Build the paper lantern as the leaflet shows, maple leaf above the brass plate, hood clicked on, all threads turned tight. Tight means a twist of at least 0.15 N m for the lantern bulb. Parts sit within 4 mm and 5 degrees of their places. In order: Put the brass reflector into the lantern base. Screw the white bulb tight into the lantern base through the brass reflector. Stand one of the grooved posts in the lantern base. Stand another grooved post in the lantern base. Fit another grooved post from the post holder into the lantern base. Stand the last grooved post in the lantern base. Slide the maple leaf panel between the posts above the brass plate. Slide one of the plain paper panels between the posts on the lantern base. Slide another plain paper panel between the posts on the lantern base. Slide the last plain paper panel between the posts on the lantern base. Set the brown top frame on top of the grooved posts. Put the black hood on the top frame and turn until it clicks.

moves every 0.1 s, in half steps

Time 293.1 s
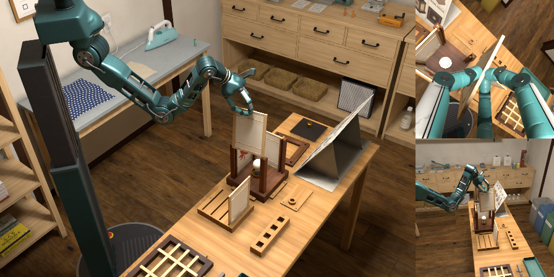C539 R527740584550581469452497413002t500487653i507504651m494504652e448742593

R493502525521536488500
R497512512511522491500
R498520504
R500516498
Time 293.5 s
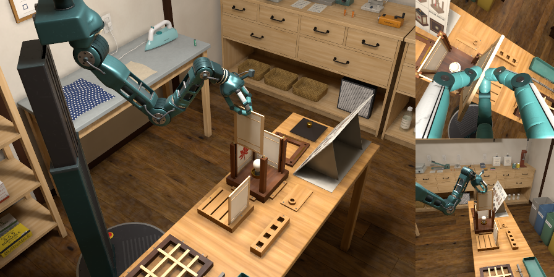C539 R526743587550581469440506420002t500487653i507504651m494504652e444746596

R500506498500500500500
hold
hold
R500504502502498500500
R500510504502496500500
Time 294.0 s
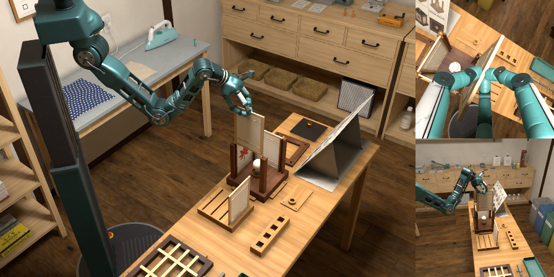C539 R526743587550581470441506420002t500487653i507504651m494504652e443747596

R500512502
R500508500
R500508500
R500508500
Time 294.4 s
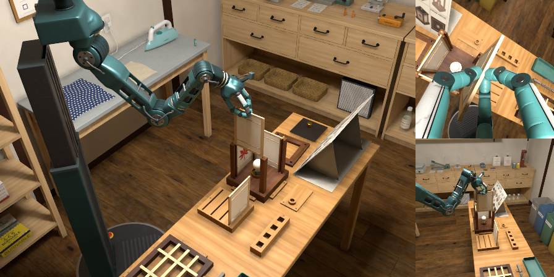C539 R527745587550581470442507419002t500487653i507504651m494504652e442748596

R500510500
R500512500
R500512500
R500512500
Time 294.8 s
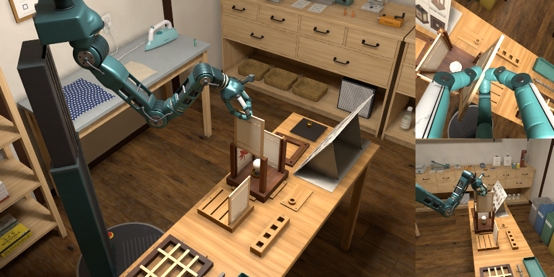C539 R527748587550581470442507419002t500487653i507504651m494504652e441749596

hold
hold
R500500500
hold
R500504500
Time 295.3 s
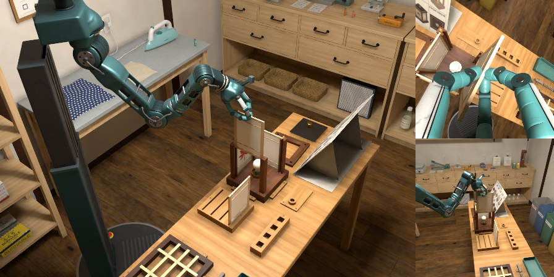C539 R527749587550581470442507419002t500487653i507504651m494504652e440749596

R500524500
R498550500
R498568500
R500578500
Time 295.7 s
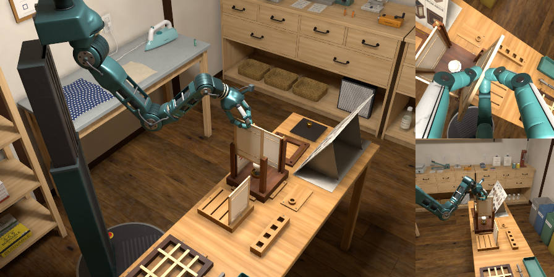C539 R527760587550581470441507419002t500487653i507504651m494504652e435753597

R500584500
R498584500
R498582500
R500580500
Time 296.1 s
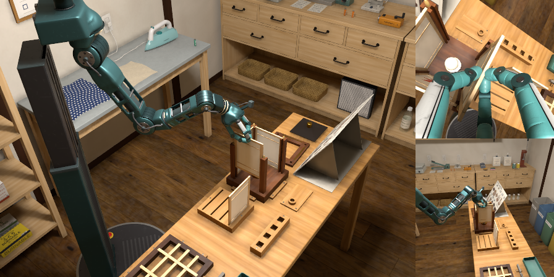C539 R526778587550581470441507419002t500487653i507504651m494504652e427757598

R500574500
R500566500
R500548500
R498532500
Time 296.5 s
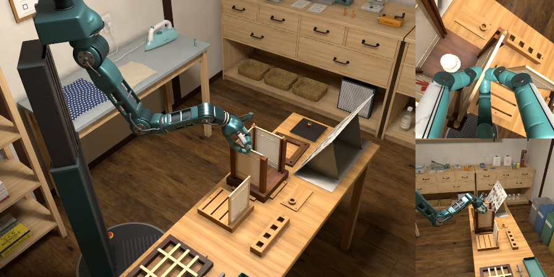C539 R527791587550581470442507419002t500487653i507504651m494504652e424759598

R498520500
R500516500
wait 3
Rt500507497i494497497m506496496
Rt500499500i499500500m501500500
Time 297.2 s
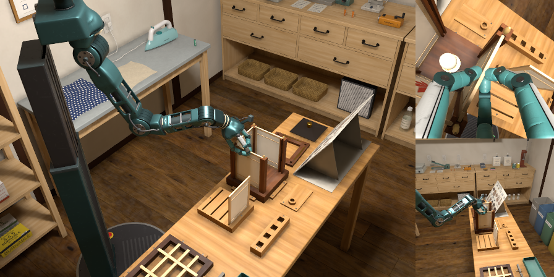C539 R527793587550581470442507419003t500486653i507504651m493504652e423760599

Ri501500500m499500500
Rt500499500i502501500m499501500
Rt500499499m498501499
Rt500498500i503501500m497502500
Rt500492499i509505500m489506500
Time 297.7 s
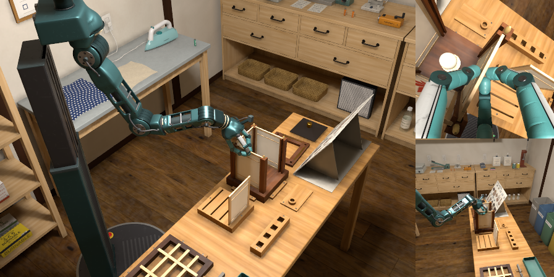C539 R526794587550581470442507419009t500483653i509505651m491505652e423760599

Rt500492499i510505501m489506501
Rt500496499
hold
R500486500
